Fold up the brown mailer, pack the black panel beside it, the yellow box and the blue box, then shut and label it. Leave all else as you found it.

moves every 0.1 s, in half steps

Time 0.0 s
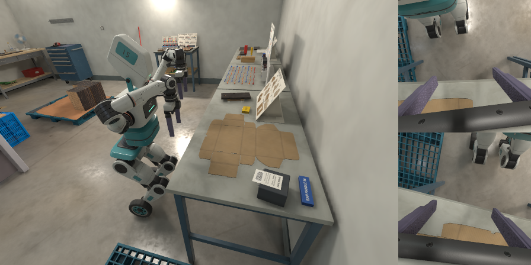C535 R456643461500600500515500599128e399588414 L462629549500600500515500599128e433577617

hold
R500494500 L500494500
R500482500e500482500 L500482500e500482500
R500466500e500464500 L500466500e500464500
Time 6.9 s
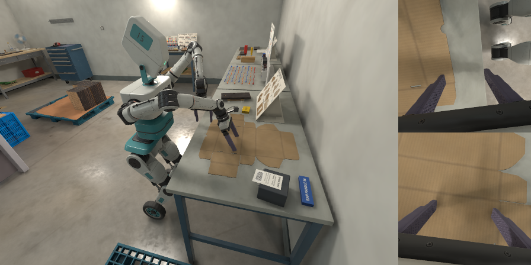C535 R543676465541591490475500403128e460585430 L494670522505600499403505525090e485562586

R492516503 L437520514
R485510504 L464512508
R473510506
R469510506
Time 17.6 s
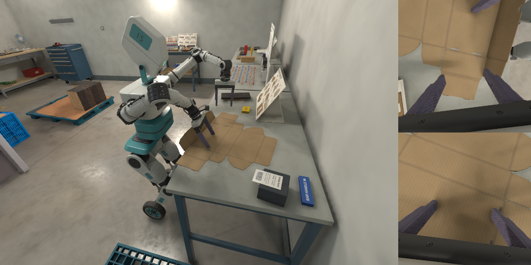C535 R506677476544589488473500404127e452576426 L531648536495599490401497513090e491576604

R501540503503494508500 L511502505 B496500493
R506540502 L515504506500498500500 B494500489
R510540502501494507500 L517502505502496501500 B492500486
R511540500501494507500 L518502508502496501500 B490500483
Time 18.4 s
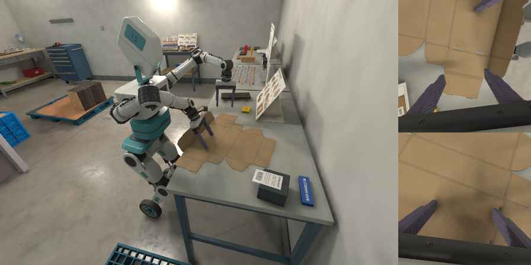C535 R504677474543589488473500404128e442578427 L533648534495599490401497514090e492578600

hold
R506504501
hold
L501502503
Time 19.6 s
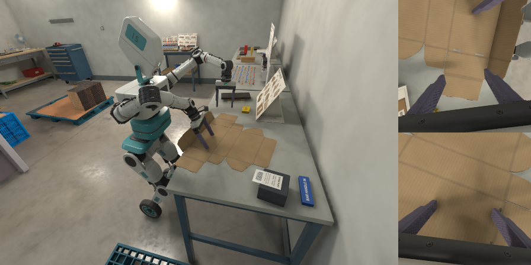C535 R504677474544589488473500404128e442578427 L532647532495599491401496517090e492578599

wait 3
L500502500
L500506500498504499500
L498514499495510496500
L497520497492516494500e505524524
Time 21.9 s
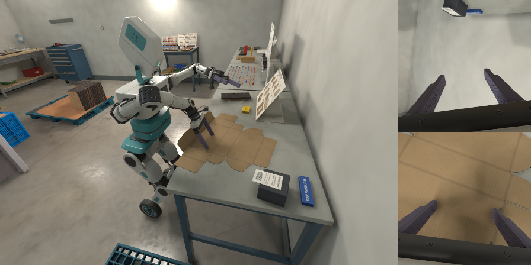C535 R505677474544589488473500404128e442578427 L539597503545499411586528543090e482608632

L457510510529522399500
L466536513528518410500
L471552516528516421500
L477562518528514429500
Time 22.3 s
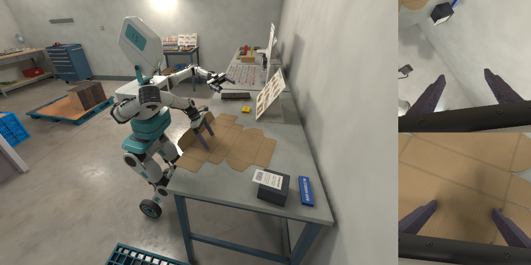C535 R505677474544589488473500404128e442578427 L531603506527493404585456527090e477611637

L479562519526514439500e484498513
L479562519522514449500e487496510
L479554517519514456500e491498507
L482550516515512465500e494502504
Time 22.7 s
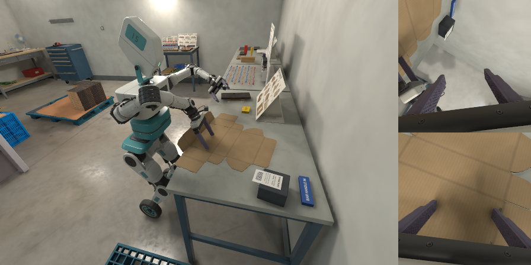C535 R505677474544589488473500404128e442578427 L526617510515501401561421508090e474611639

L485540513511510474500e494502504
L490528509510508482500
L496514505507504490500
L499506502
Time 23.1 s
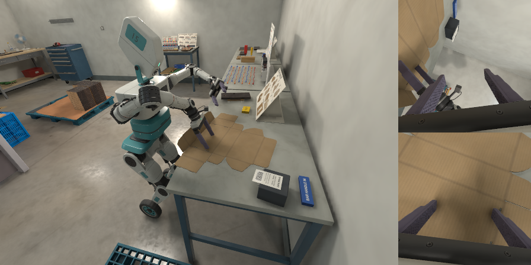C535 R505677474544589488473500404128e442578427 L524623512510506401548412499090e473611640

hold
hold
hold
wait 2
L497496501
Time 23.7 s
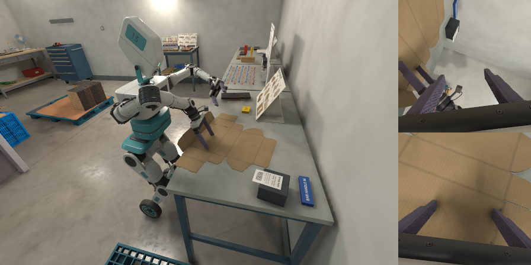C535 R505677474544589488473500404128e442578427 L523623512510507401548412499090e473611640

hold
hold
hold
R500508500 L519516511517512490460
R500514500 L538534523539526480460
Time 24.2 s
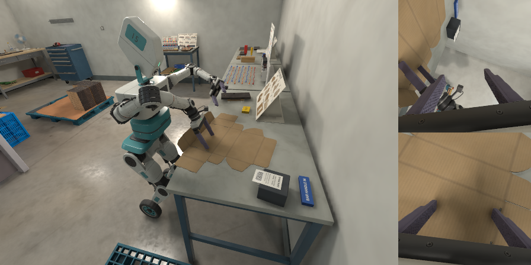C535 R505677474544589488473500404128e442578427 L525624513507511401545411493090e474610639

R500520500 L546544529547528477460
R500528500 L548546530546528479500
R500534500 L548544530548528479466e546448439
R500540500 L551544529547528477500e543444431
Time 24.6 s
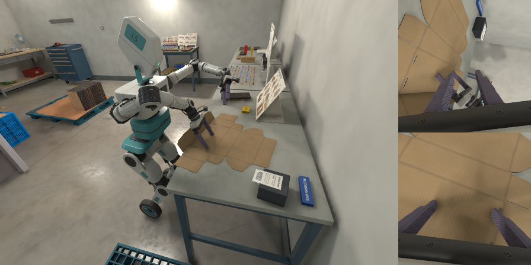C535 R505677474545588487473500404128e442578427 L534633520490546412524415453050e484599628

L549546528547526477500
L549546528546526479500
L550546526546528479500
L549552523547528477500e537486420
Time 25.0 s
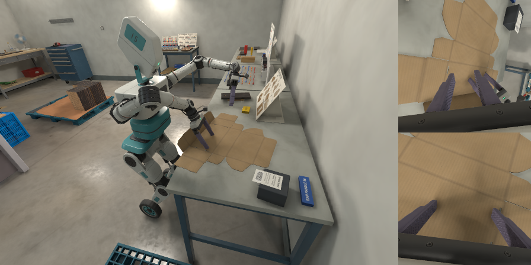C535 R505677474546588487473500404128e442579427 L544643527484576436497435424045e493590611

L549556523547528477500
L549560523547528477500
L547562518547528477500e523502421
L543562516546528479500
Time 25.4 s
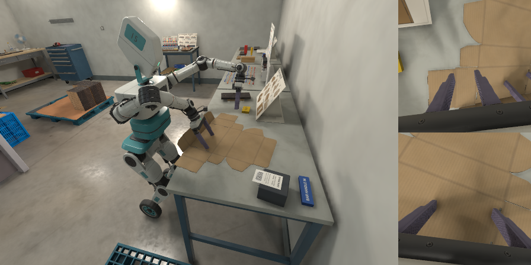C535 R505677474546588487473500404128e442579427 L554655532489595471470469410045e499589593

L543560516544528478500e517510431
L540554513541526481500e510516441
L525534507524516489500e506512466
hold
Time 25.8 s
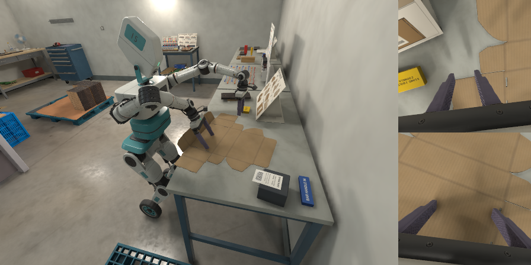C535 R505677474545588487473500404128e442579427 L561665535499600499452499412045e502592581

L505504498501500498500
hold
L505504498
R500542500 L504508500
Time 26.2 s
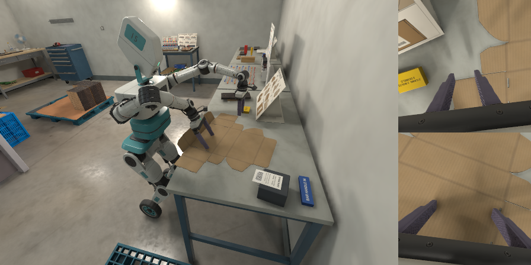C535 R505677474546588487473500404128e442579427 L561665535501600500452500412045e502592581

R494542498 L504530495
R491542496 L503552493
R489542495 L503552493
L503544493
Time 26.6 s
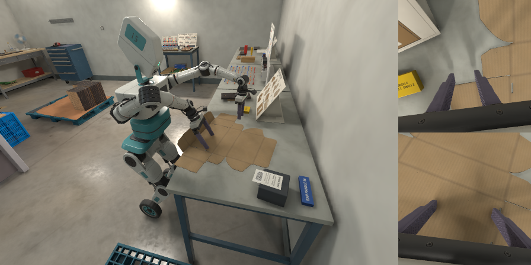C535 R505677474546588487473500404128e442578427 L561673535500600500452500412045e503596580

L500536491
L499532493
L500522496
L502512496
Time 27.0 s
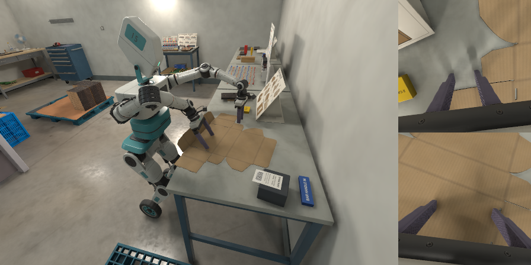C535 R505677474547587487473500404128e442578427 L561679533500600500452500412045e504598580

L498506488
L495506482
L494506484501500503500
L498504490
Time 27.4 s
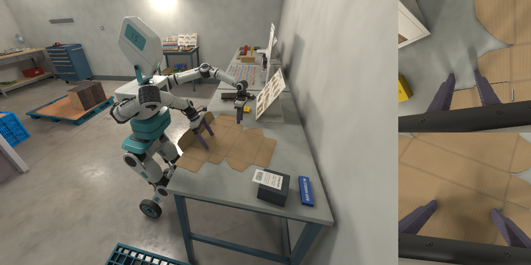C535 R505677474547587487473500404128e442578427 L560679532500600500452500412044e504598579

L496496489
L497484488
L494470484
L492458479
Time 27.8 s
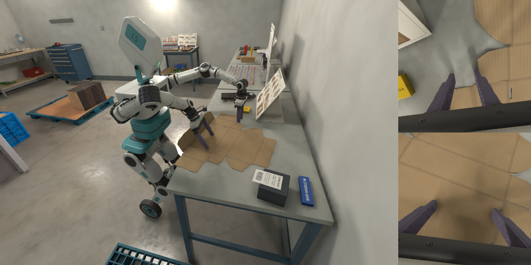C535 R505677474547587487473500404128e442578427 L560675531500600501452501412044e503596578

L489452471
L483456464497502501500
L477470453493502495500
L471486442490500489500
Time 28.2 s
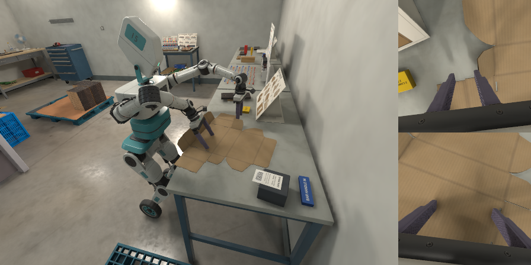C535 R505677474547587487473500404128e442578427 L557665526503600500452501412044e502591578

L465502430489500484500
L467508431490500483500e489472504
L469520436492500488500e494484489
L473536442495500496500e500500476
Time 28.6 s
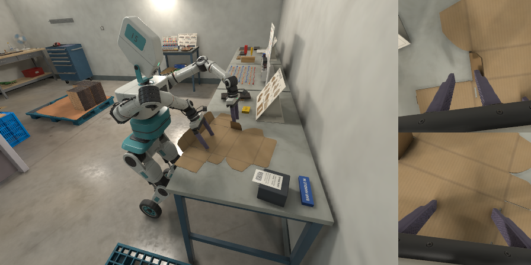C535 R505677474547587487473500404128e442578427 L548667511515599493452500412045e500586578

L480548456498502499500
L489550471
L494540484
L499524493
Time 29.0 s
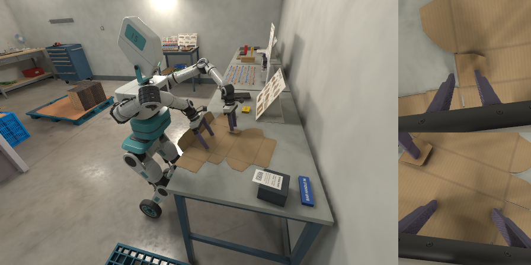C535 R505677474547587487473500404128e442578427 L545676504515598492452500412045e501589573

L500508496
L502500496
L502482496
L503464497
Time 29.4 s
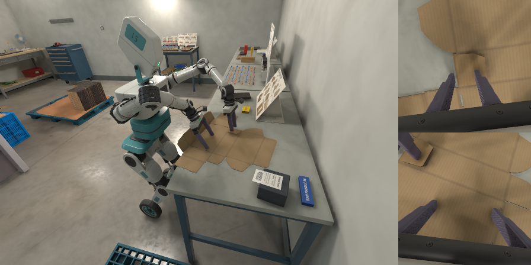C535 R505677474547587487473500404128e442578427 L545674504515598491452500413045e500588573

L504452500
L503448499
L504458500
L509474504
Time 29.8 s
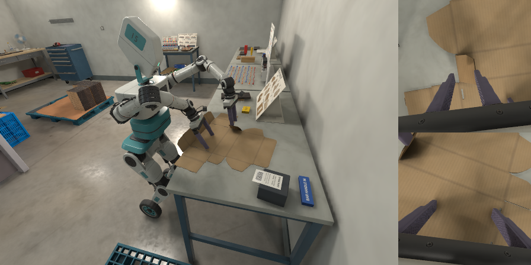C535 R505677474547587487473500404128e442578427 L545663504515598491452500413045e499584574

L516492513
L521508518
L520524515
L514532508
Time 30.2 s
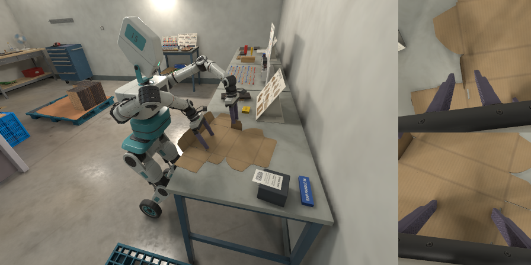C535 R505677474547587487473500404128e442578427 L548664508515598491452500413045e499585576

L507524503
hold
hold
hold
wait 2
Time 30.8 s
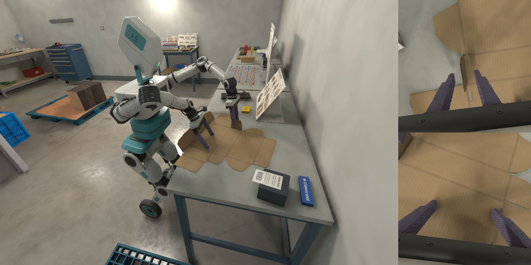C535 R505677474547587487473500404128e442578427 L548666508515598491452500413045e500586576

L504506495
hold
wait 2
L503502499500500500495
L502502501
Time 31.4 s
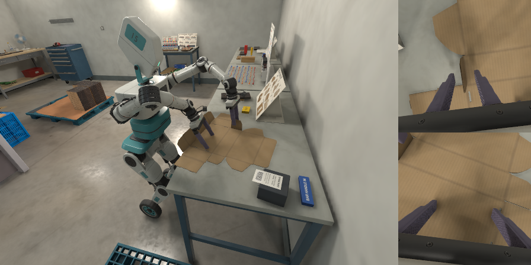C535 R505677474547587487473500404128e442578427 L549667508515598491452500413045e500586576

L502502501
L500502500501498498495
L497500503493498486500
L491500507485500474495
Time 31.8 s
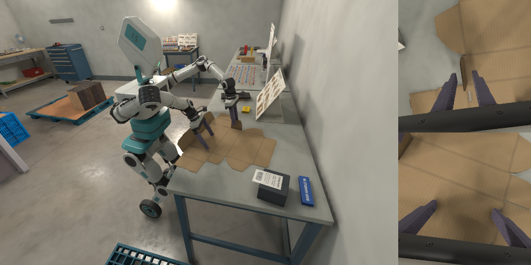C535 R505677474547587487473500404128e442578427 L548666508520597490452501412035e499584580

L485498509483500469500e484484572
L484500506483500469495e489500571
L486502507481500468500e492510564
L486502507482500471495e494518559
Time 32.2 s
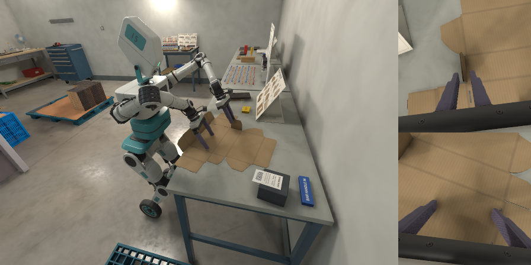C535 R505677474547587487473500404128e442578427 L544666511544587477452500412025e496583595

L481506509487502479500e496526549
L476510511493500486495e497522536
L475516513496500494500
L474522515500500500495
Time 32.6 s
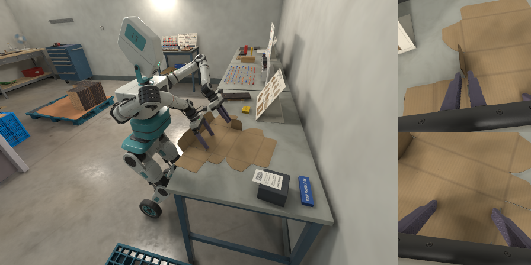C535 R505677474547587487473500404128e442578427 L538667513554579470452500412015e495588604

L476526516
L477530512500500500497
L480534511
L483536510502500501497
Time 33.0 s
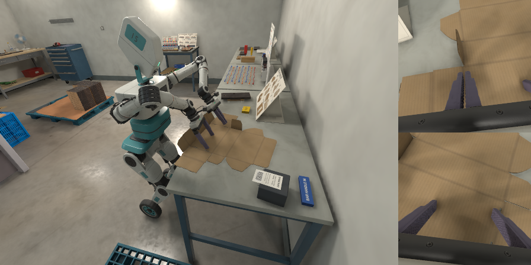C535 R505677474547587487473500404128e442578427 L532673517554578470452500412005e496591606

L489534506e508532506
L494534504
L495532502
L494540504
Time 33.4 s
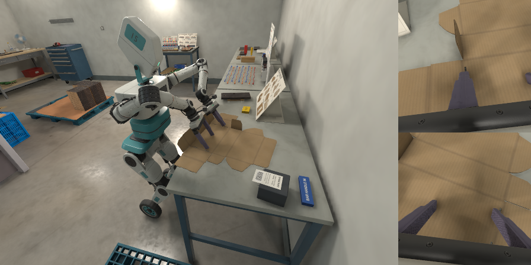C535 R505677474547587487473500404128e442579427 L531676518556577470452500412000e497596607

L493542506
hold
hold
L497524503503500508540
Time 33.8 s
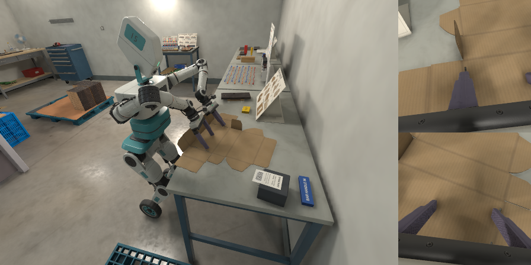C535 R505677474547587487473500404128e442579427 L531676518557576469452501412000e497597608

L500506500502500505540
L505490498501500503540
L511478494501500503540
L515476491503500503540
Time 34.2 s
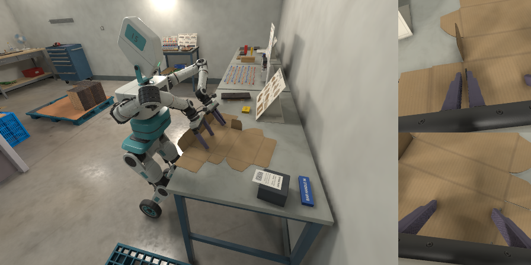C535 R505677474547587487473500404128e442578427 L531674517557576469452500412023e496596608

L515482491502500505521e497476488
L517482490502500505500e497478492
L519484491504500506500e500484491
L524486489509500515500e501478477
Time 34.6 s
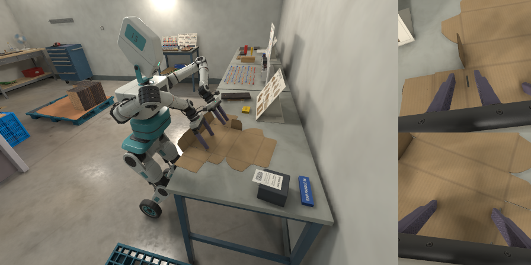C535 R505677474547587487473500404128e442578427 L534669516554579471452500412044e496592606

L531484483514500523500
L535484480516500529500
L535490480516500529500
L533498479514500528500
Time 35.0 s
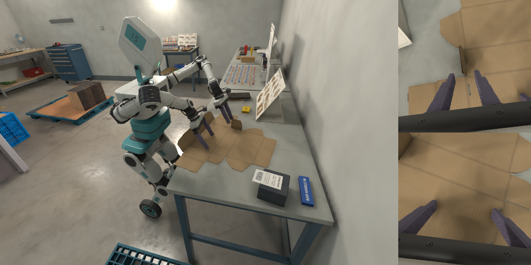C535 R505677474547587487473500404128e442578427 L541665512537591480452500412044e498588596

L532504481514500528500
L532510481515500526500
L529510482514500523500
L520508489509500515500
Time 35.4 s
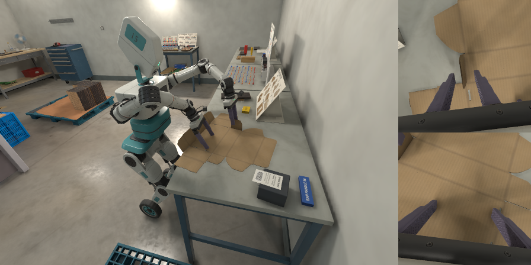C535 R505677474547587487473500404128e442578427 L548666508517598491452500412044e502591580

hold
hold
hold
L504502500500500500495
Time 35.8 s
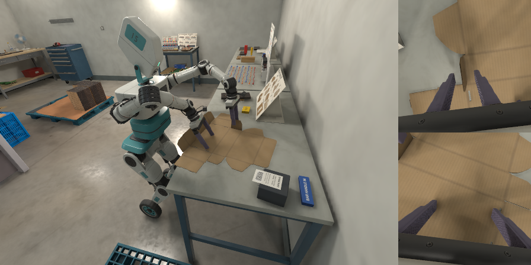C535 R505677474547587487473500404128e442578427 L548666508515599492452500412044e502592578

hold
hold
L503504497
L503504497500500500495
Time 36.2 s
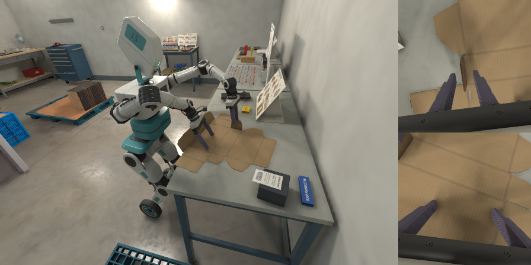C535 R505677474547587487473500404128e442578427 L548666508515598492452500412039e502592578

hold
L503504499500500500495
hold
L503504499500500500495
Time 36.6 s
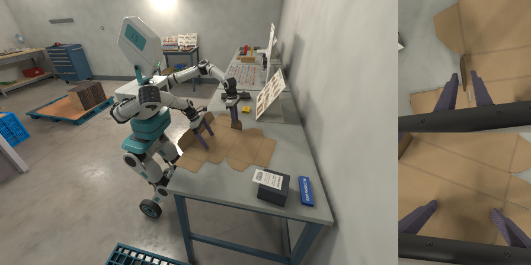C535 R505677474547587487473500404128e442578427 L548666508516598492452500412029e502592579

hold
L503502499501500503495
hold
L503504497500500500495
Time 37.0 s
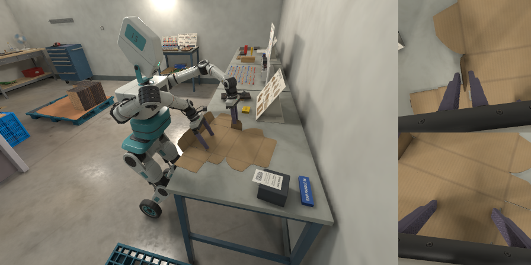C535 R505677474547587487473500404128e442578427 L548666508515599492452500412019e502592578

hold
L503504499500500500495
hold
L503502499500500500497
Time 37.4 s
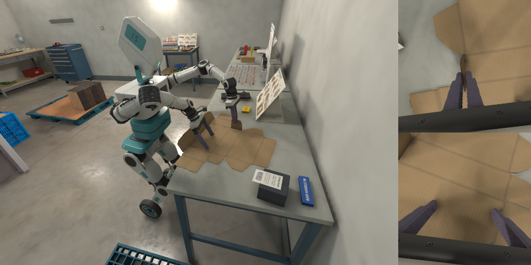C535 R505677474547587487473500404128e442578427 L548666508515598491452500412009e502592579

hold
L504502500502500501497
hold
hold
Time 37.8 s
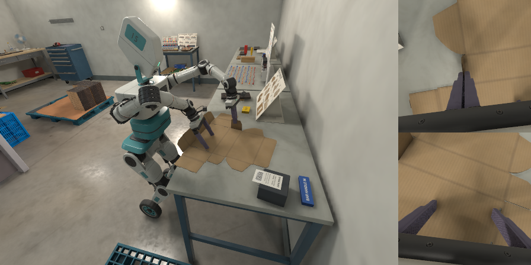C535 R505677474547587487473500404128e442578427 L548666508515598491452500412002e502592579

L498500504493500486504
L490498509486498472500
L489500510484500467500
L486504511485500469500e481480559
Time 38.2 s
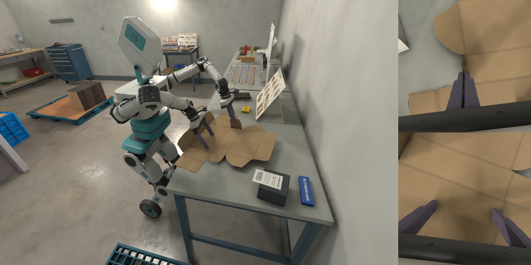C535 R505677474547587487473500404128e442578427 L546665509533593482452500412002e499588590

L486506511485500469500
L482510512486500472500
L476514516489500480500
L470520520495500491500
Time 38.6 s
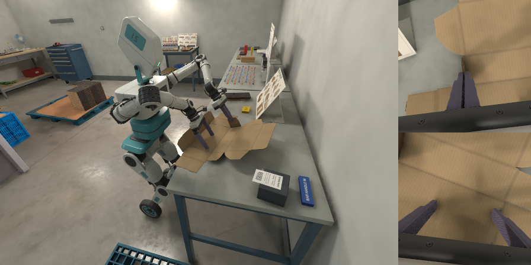C535 R504677474547587487473500404128e442578427 L543664511554579470452500412002e496587601

L464530522500500500500
L461540520
L458550521507502509504
L458560521508502512504e503508503
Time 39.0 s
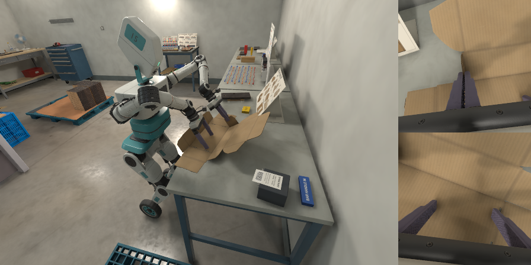C535 R504677474547588488475500403128e442578426 L537665514559575469453499412003e495589606

L463570519
L469576515
L477574512e512532498
L483570508e513542499
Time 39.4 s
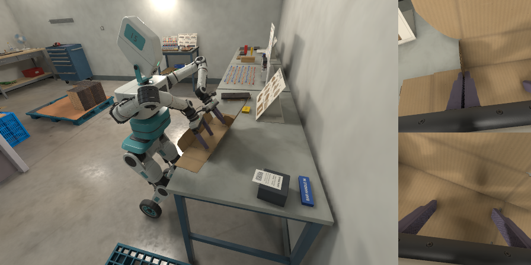C535 R504677474547587488475500403128e442578426 L531672517558575469453500412002e496593607

L491564507
L491566505
L497556503
hold
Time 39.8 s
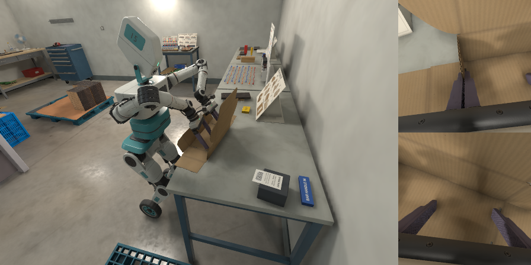C535 R504677474547587488475500403128e442579426 L529676518558576469453500412002e497597608

hold
R490496493503506508460 L497542501
R483450495503506508460 L497542503
R478410495501502503460e450450485
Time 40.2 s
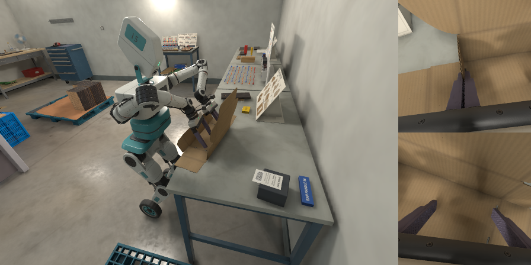C535 R502672473544589488473500404128e439576425 L529676518558576469453500412002e496597609

R464404489e437446479
R449416478
R437434470501502503465
R427462466504506511500
